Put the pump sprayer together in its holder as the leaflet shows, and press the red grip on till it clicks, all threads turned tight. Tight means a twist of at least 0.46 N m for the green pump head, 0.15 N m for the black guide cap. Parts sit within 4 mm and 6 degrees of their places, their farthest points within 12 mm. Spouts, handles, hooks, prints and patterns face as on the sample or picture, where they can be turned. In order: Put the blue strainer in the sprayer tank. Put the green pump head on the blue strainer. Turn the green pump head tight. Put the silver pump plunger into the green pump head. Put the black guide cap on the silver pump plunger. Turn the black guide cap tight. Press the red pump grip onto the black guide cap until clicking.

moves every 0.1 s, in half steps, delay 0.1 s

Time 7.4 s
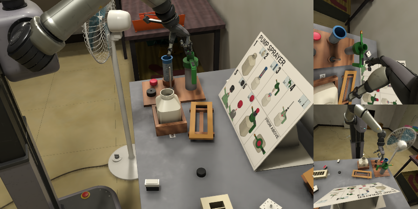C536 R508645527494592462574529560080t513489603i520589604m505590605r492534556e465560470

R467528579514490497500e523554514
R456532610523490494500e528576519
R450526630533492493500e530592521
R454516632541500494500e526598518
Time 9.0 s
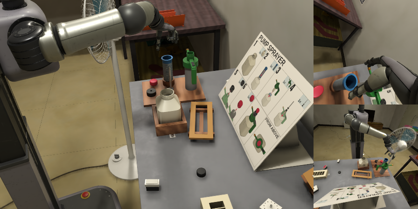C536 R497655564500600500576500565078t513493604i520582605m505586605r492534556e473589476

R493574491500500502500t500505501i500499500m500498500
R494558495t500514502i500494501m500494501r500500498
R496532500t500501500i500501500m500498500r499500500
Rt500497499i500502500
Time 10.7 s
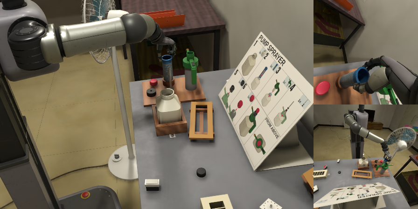C536 R496668562499600500576501565042t513511604i520566605m505566605r492534555e473597476

R498496500
R498480500t501513498i499492499m500491498r500500498
R498460500t500513498r500500498
R498432500r500500498
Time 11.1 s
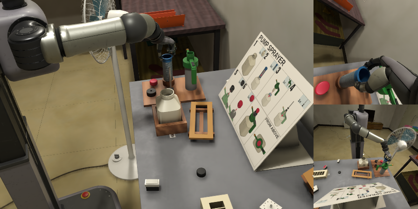C536 R496666562500600500576501565037t513514604i519563605m505564605r492534552e473596476

R498412498m500492499r500500498
R498398498e504452482
R498392496500500500500t501513498r500500498
R499392488500504500500
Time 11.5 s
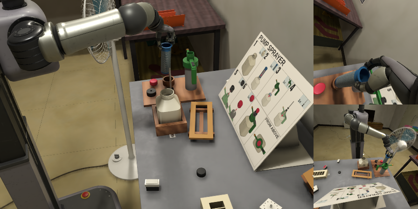C536 R496652562500600500576500565036t513514604i520563605m505563605r492534550e473589474

R498394474500506500500
R498404454500512500500t501512498r500501499
R498416434500518500500e504452438
R500436408500526500500e505460420
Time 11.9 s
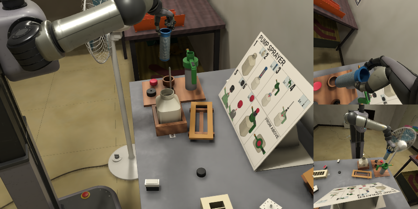C536 R496635557500600500579500561036t513514604i520563605m505563605r492534548e473579469

R500456390500532500500m500493498r500501499e504468408
R501472376500536500500t500511499i500495499e501472400
R500484369498538500500e497482399
R500494367498538500500r500501499
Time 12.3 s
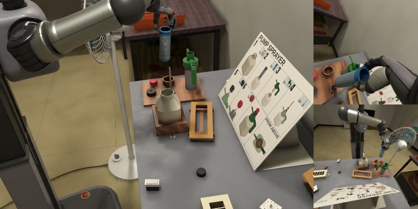C536 R496627538500600501589500546037t513513604i520562605m505563605r492535547e474573454

R500502365498538500500
R502508366500538500500
R502514368500538502500e479512400
R501516376498536502500
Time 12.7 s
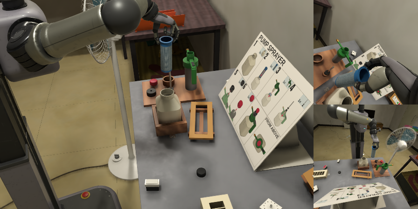C536 R497627515500600501597499525037t513513604i520562605m505563605r492536547e472571436

R498516389498532502500
R500512414498526500500
R498508438498518500500
R499506466498510500500
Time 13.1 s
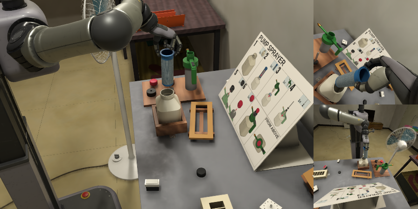C536 R497630497500600501600500507037t513513604i520562605m505563605r492536547e468574421

R499502486
hold
hold
R498498502
hold
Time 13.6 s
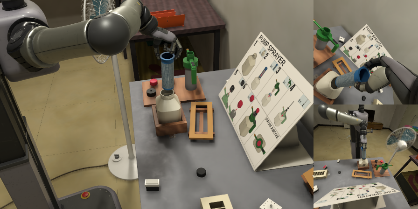C536 R497631494500600500600500504037t513513604i520562605m505563605r492536547e467575418

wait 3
R495502508498500498500
R491506511494500497500
R487512515490500495500
R486516517488500495500
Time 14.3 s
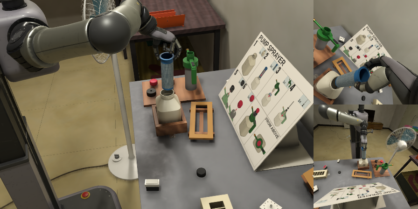C536 R497631494501600498600499504037t513513604i520562605m505563605r492536547e467574419

R487520515490500495500
R491524509
R493530505e509514513
R496536502498500500500e509520509
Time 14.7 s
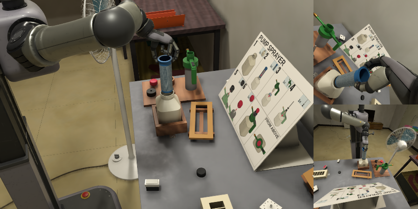C536 R495635496503600493600497504037t513513604i520562605m505563605r492536547e469573424

R498538502
R498540502
R500542502
R498550502
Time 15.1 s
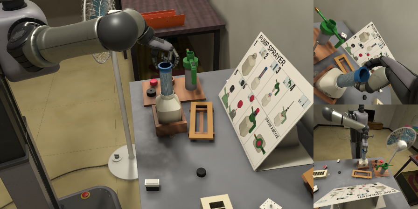C536 R495642496503600492600497504037t513513604i520562605m505563605r492536547e471577425

R498568502
R498586502
R498588502e514546517
R498580502
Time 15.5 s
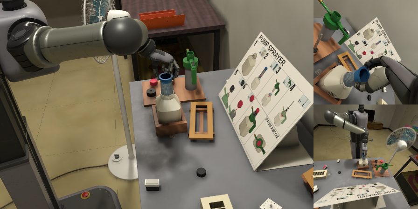C536 R495654496503600492600497504037t513513604i520562605m505563605r492536547e473581428

R498560502
R498542502
R498522502
R498510502
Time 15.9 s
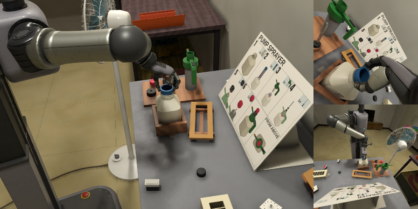C536 R495664496503600492600497504037t513513604i520562605m505563605r492536547e474587430

hold
hold
hold
hold
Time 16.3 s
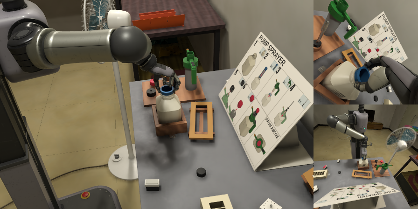C536 R495665496503600493600497504037t513513604i520562605m505563605r492536547e475588431

R498502502t500506499i500498500m500497499
R498504502t500499500i500499500m500499500
R498492502t500498500i500501500m500501500
R500476504t500498500i500503500m500503500
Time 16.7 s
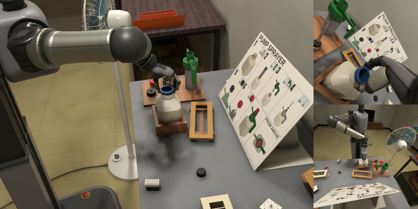C536 R495665496503600493600497504039t513511604i520563605m505564605r492536547e475588431

R506456519502502500500t500498500i500504500m500504500
R516444540504502502500t500493500i500509500m500509500r500499502
R530450571506504503500t500486500i500516500m500516500r500498505
R542464594506506503500t500482499i500518500m500520500r500498506
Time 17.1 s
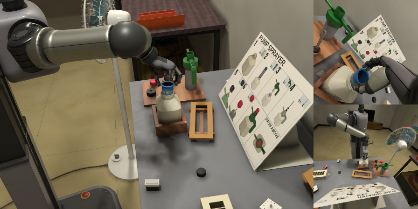C536 R497658500503600494600498503052t513506604i520570605m505571605r492536548e474585432

R548476611508506503500r500499505e516506592
R550480617508506503500r500500504
R550482617508506503500i500504500
R550482615506506501500r500500502
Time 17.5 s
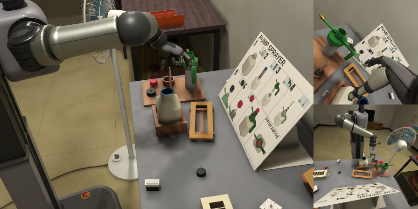C536 R505654518500600498600500499080t512490603i520586605m505588605r492534554e477584446

R550480617504508500500
R550480615e483524615
R546480609502506498500
R543484596500506498500
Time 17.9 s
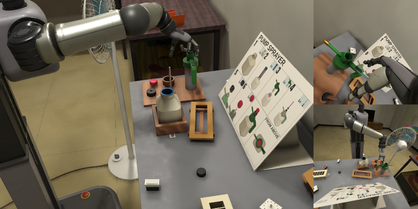C536 R514651538499600500600501495080t512490603i520587605m505588605r492534555e476586465

R533486575
R523488554500504498500
R511492531
hold
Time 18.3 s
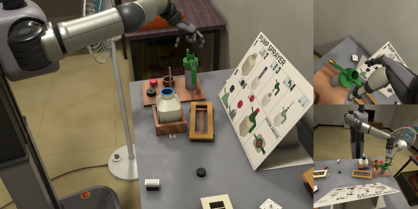C536 R519649551499600500600501492080t512490603i520587605m505588605r492534555e470590481

hold
hold
hold
hold
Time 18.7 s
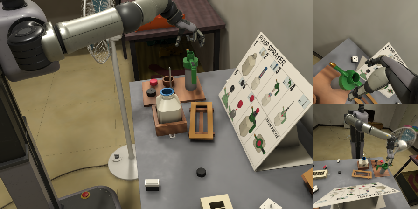C536 R520649552500600500600500492080t512490603i520587605m505588605r492534555e469591484

hold
hold
hold
hold
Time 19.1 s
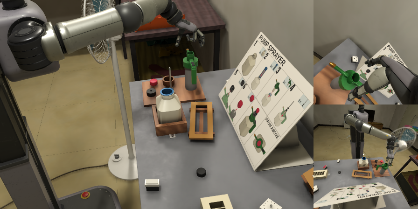C536 R520649552500600500600500492080t512490603i520587605m505588605r492534555e469591483

hold
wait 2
R500512500t500503501i500499500m500498500
R502528498
R502550498500502500500
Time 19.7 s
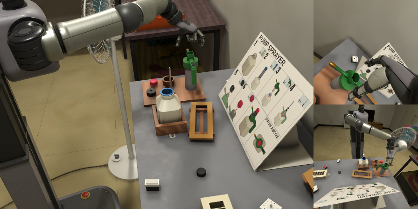C536 R520650552500600500600500492080t512491604i520585606m505587605r492534555e469591483

R502562498
R500570500
R498566500i500504499e493546511
R496556502
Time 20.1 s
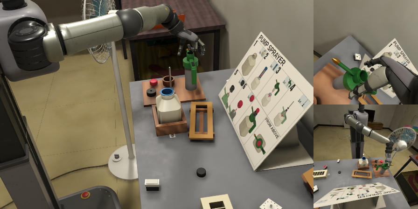C536 R521660552500600500600500491079t513493604i520582606m505587605r492534555e468596485

R496540500
R498522500
hold
hold
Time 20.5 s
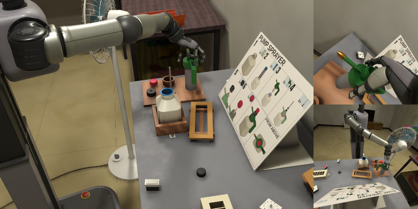C536 R521667551500600500600500491080t513493604i520586605m505587605r492534555e467602486

hold
Rt500505500i500497500m500495500
R500498502t500512500i500490500m500488500
Rt500512500i500490500m500488500
R500500502t500510499i500490499m500488500
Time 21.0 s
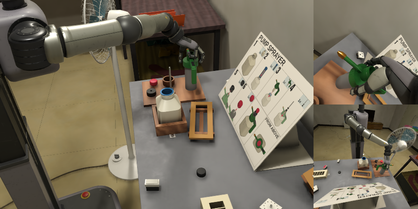C536 R521667552500600500600500491065t513501605i520579606m505579605r492534555e467602487

Rt500499500i500491500m500495500
Rt500509500i500499500
Rt501527497i499493500m500490498r500500498
Rt503543490i499485499m500483496
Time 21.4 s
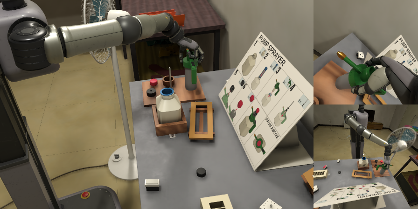C536 R521667552500600500600500491058t513503604i520574605m505574605r492534555e467602487

R498500500t504544488i498481498m499479495r500500498
Rt503544486i498478497m499476494r500500498
Rr500500498
R498496500t502542488i499479498m500477495r500500498
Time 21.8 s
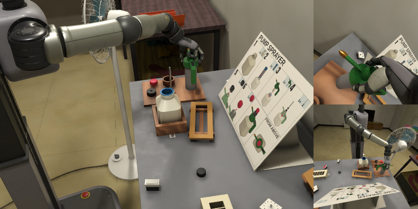C536 R521667552500600500600500491054t514507604i520574605m504574605r492534553e467602487

R498482500t501538491i499482499m501480496r500500498
R498460500t500532493i499485499m501483497r500500498
R500430500t500527496i499488500m501486498r500500498
R498406500t499523497i499490500m500488499r500500498
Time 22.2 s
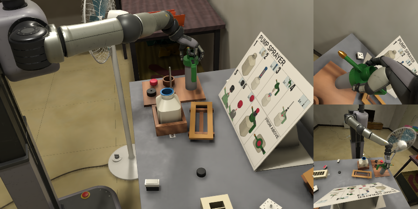C536 R521664552500600500600500491055t513506605i520574606m505574605r492535551e467601486

R498390500t499521498i499491500m500489499r500500498
R496386498t500522497m500488498r500500498e508444483
R493386491t501531494i499486499m500483497r500500498
R488394477t503542489i498480498m500478495
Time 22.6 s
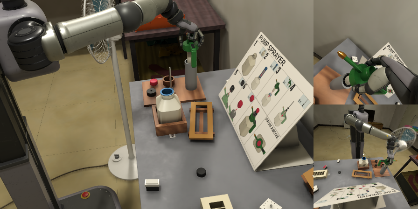C536 R521646552500600500600500491056t513506604i520574606m505574605r492535549e469591484

R475412449t503544487i498479497m500477494r500501498
R461436418500498500500i498479497m500476494e529444398
R450456393m499477494e530454372
R445470378t503540489i498481498m499479495e523464363
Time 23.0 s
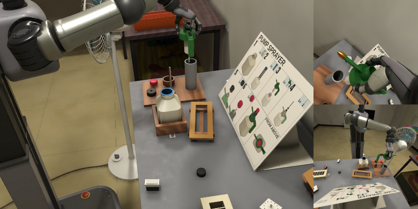C536 R517632543500600500600500492055t513506605i520573605m506574605r492536548e472581474

R443480374500498500500t502536492i498484499m500482497e512472365
R441488374t501530494i499487499m500484497r500501499e502480366
R439498374t501527496i499489500m500486498e492486369
R439508376498498502500t501524496i499490499m500487498e486500372
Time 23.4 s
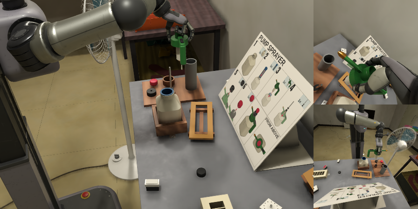C536 R508629522501600501600499493055t513506605i520573606m505574605r492536547e475575450

R443512380t501523497i499490500
R448514393498498502500t501525497i499489500m500486498
R458512414500498502500t501530495i499486499m500483497
R467510439t501536492i498483498m500481496
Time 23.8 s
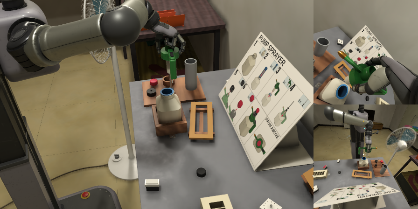C536 R498631501500600501600500494056t513506604i520574606m505574605r492537547e472575430

R481504466t502539490i498481498m500479495
Rt502540489
R496500498498500500500t502539490i498482498
Rt502538491m500480496
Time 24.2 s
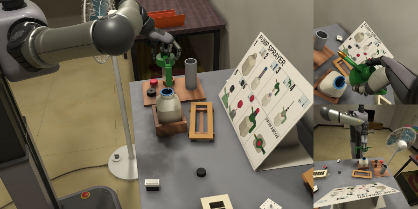C536 R495632495500600501600500495055t513506604i520573605m505574605r492537547e469577421

Rt502535492i499484499m500481496
R498502502t501531494i499486499m500483497
R498518504500496500500t501529495i499487499m500485497
R495538506502494500500t501528495i498488499
R495562506504492500500t501527496m500485498
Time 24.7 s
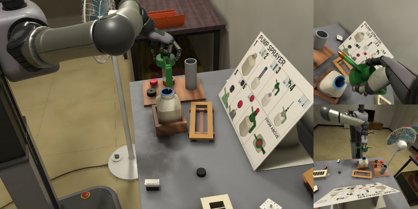C536 R495633495500600501600500495055t513506605i520573605m505574605r492537547e469577421

R495576506
R496586504t501528495e513542509
R496590504t501530494i499487499m501484497
R498588504t501533493i499485499m500482496
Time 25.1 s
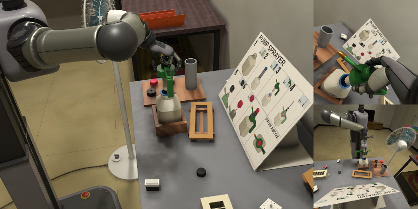C536 R495645496500600502600500499055t513506604i520574605m505574605r492537547e470582422

R498584502t502535492i499483499m500481496
R498568502
R498552500i498484499
R498536502
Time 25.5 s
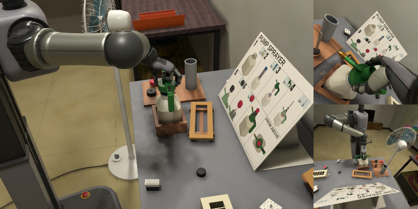C536 R495660496500600502600500499055t513506604i520573605m505574605r492537547e473588425

R496526502t501533493m500482497
R496516502
Rt501531494i499486499m500483497
R498508500500504502500
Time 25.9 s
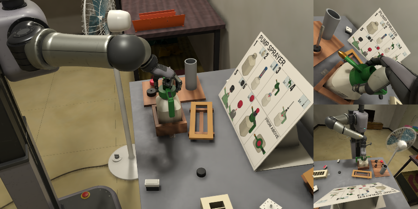C536 R495665496500600503600500499055t513506604i520573605m505574605r492537546e473590426

R498506500500508502500t501530494
R498506502500512502500
R498506502500516500500
R498506500500522500500
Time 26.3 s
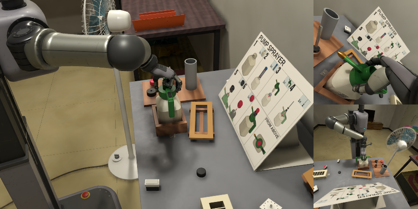C536 R495665496500600503600500495055t512506604i521573605m505574605r492537546e474591426

R498506500500530502500t503530495i498487499m500484497e508514523
R498506500498538502500
R496508500498542502500
R496506502498532500500
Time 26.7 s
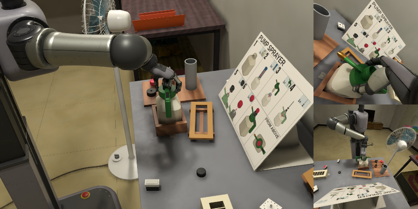C536 R495665496500600503598500480055t512506604i520573605m506574605r492537546e475592430

hold
hold
Rt503531494i498486499m500483497
hold
